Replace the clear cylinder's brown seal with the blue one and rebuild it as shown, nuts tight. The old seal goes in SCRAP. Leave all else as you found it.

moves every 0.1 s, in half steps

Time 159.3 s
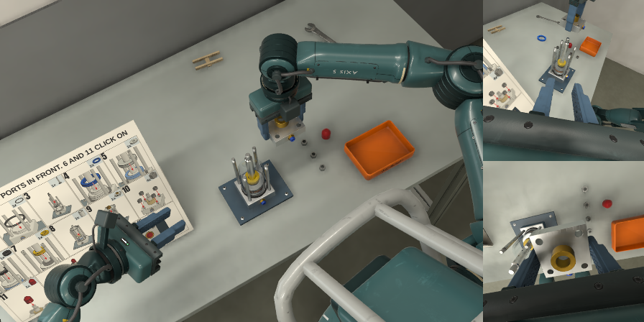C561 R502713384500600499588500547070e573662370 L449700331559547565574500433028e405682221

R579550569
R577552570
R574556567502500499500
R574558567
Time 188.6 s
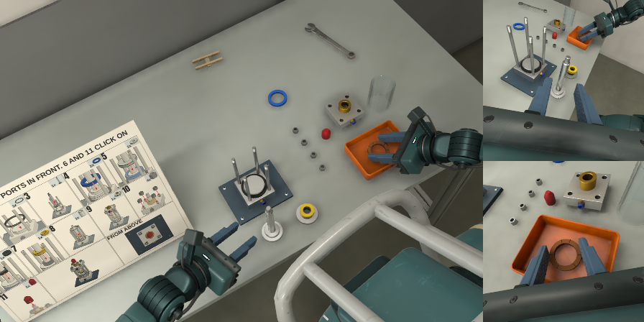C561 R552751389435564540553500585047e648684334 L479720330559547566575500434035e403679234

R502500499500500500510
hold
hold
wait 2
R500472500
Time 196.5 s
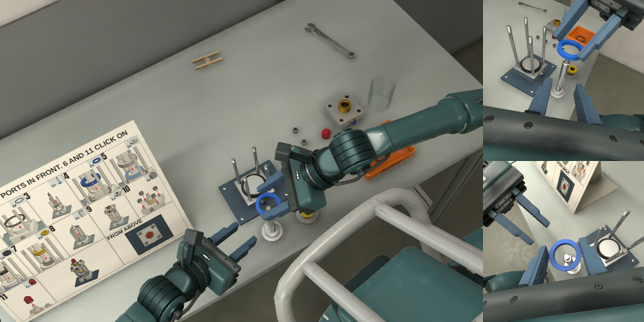C561 R488715341428569490486500599048e598686371 L479720330559547566575500434035e403679234

hold
hold
R500510500e500496500
R500526500
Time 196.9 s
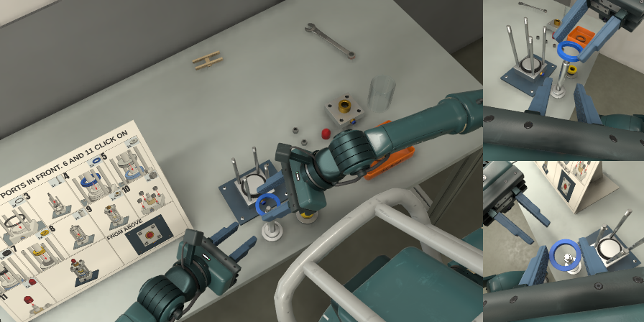C561 R488716341428569490486500599048e598686371 L479720330559547566575500434035e403679234

R500554500
R501578502
R501588502
R500584500
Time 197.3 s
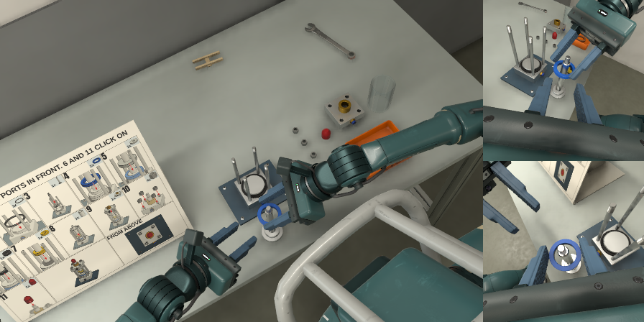C561 R488728342428569490486500599048e599693370 L479720330559547566575500434035e403679234

R500576500
R500568500e498530492
R500554500
R500544500
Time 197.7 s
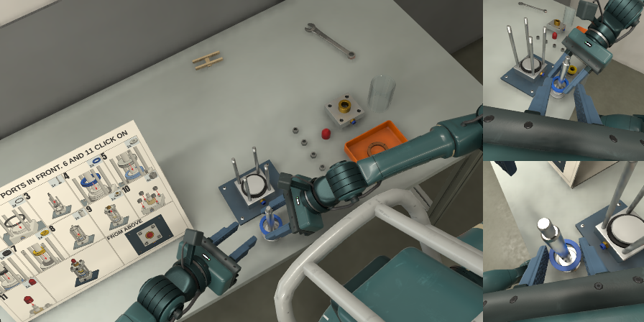C561 R488744341428569490486500599048e599700368 L479720330559547566575500434035e403679234

R500526500
R500508500
hold
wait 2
R500502500
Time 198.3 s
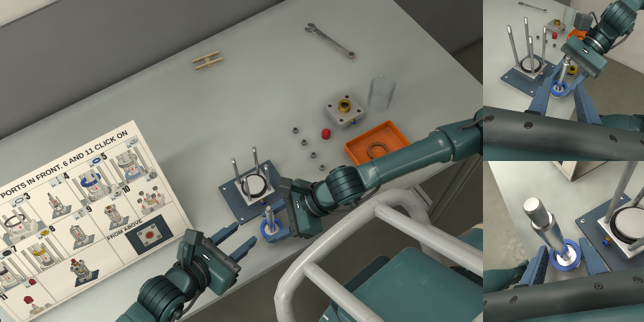C561 R488748341428569490486500599048e599702368 L479720330559547566575500434035e403679234

R501504502
R501508502
R500510500
R500512500
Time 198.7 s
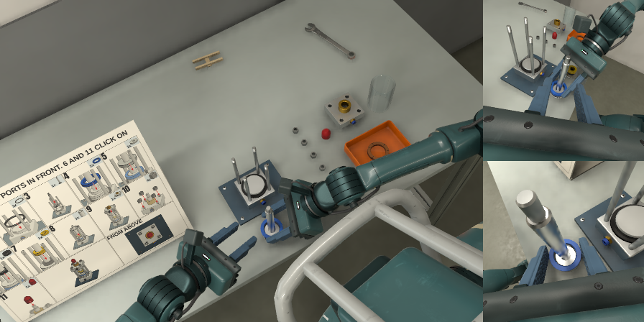C561 R488749342428569490486500599048e599703367 L479720330559547566575500434035e403679234

R500512500
R500512500
R500510500
hold
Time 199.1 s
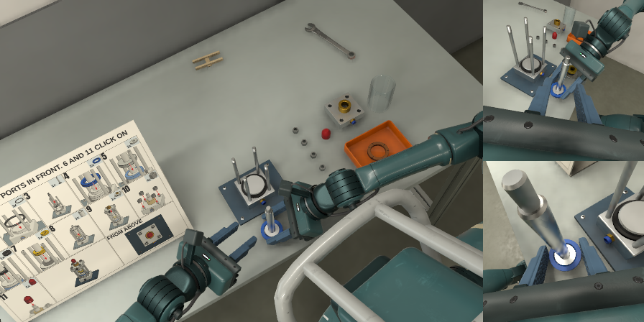C561 R488751341428569490486500599048e599704367 L479720330559547566575500434035e403679234

R500504500501500497500
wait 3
R500500500500500500500
hold
hold
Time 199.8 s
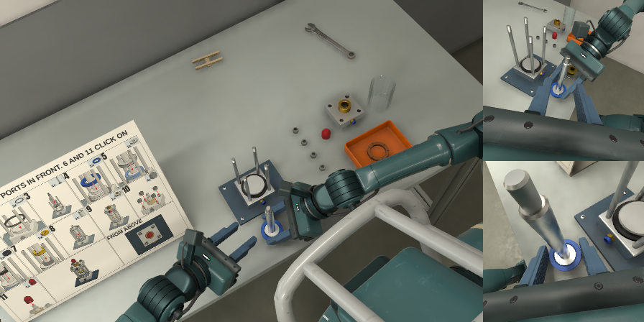C561 R488751341429569490486499599048e599704367 L479720330559547566575500434035e403679234

hold
R500500500500500500514
R500500500500500500509
hold
hold
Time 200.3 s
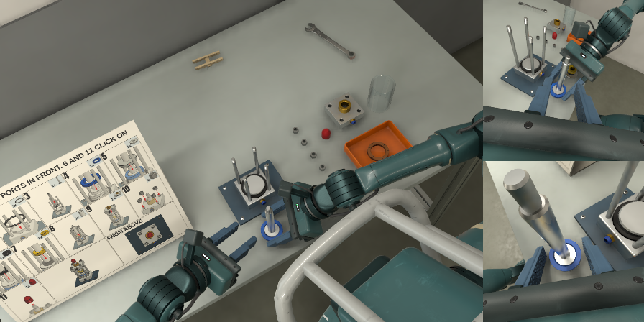C561 R488751341429569490486499599057e599704367 L479720330559547566575500434035e403679234

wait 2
R509488501
R520476504498500501500
R545468515497506511500
R567472525497514522500
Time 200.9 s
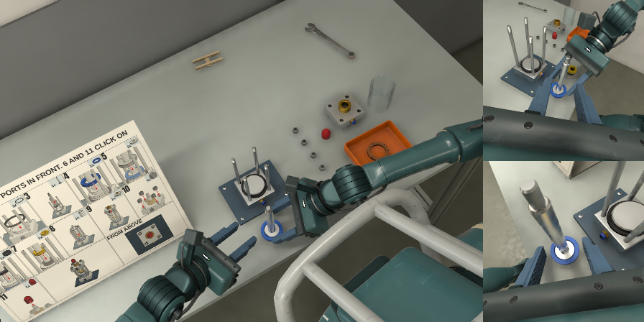C561 R492747343426567491487500599057e605702366 L479720330559547566575500434035e403679234

R584484532498518528500
R589496537499518530500
R577504532500516527500
R558506525500512521500
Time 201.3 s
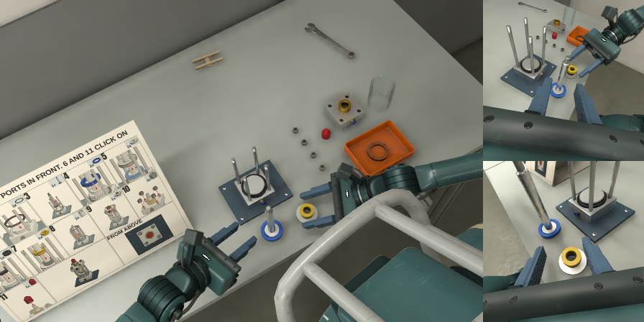C561 R510745350414551500500500600057e630700353 L479720330559547566575500434035e403679234

R530504514499506511500
R510502505
hold
hold
